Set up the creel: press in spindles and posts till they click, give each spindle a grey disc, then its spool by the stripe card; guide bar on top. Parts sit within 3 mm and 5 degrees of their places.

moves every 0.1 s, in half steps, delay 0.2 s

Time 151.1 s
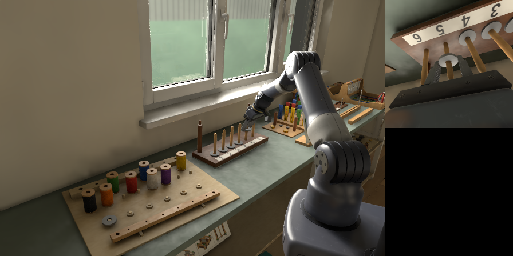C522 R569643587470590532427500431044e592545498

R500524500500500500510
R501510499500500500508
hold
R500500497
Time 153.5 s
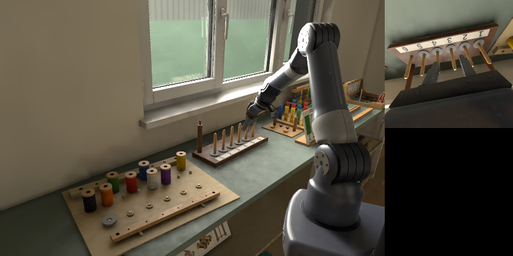C522 R559622549465590528439501421052e590515466

R434494409499484499500
R432494410499482499500
R431496411499482501500
R431500414499482501500
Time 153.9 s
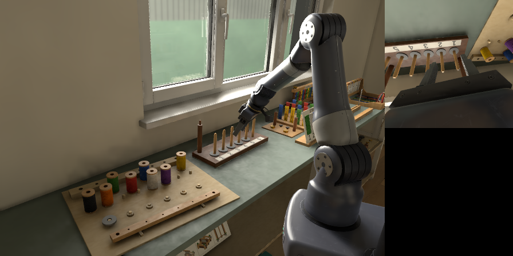C522 R545620529463590523449501414060e587510455

R428502414499482501500
R425502417500482500500
R423502418500482500500
R423504421499480501500
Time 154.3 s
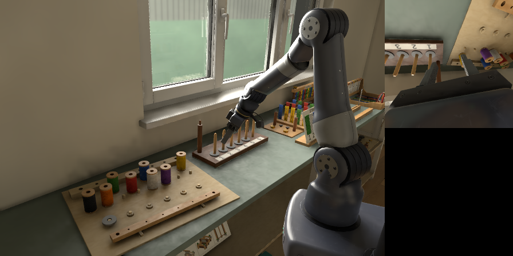C522 R529620510460590518461500408060e582508447

R422506422499480501500
R420508424499482501500
R418506424500480500500
R418508426500480500500
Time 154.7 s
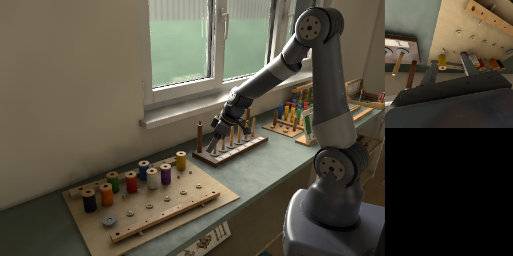C522 R511621492458590511474500403060e576508443

R418510426499482501500
R416512428499482501500
R416512431499482501500
R412512432499482501500
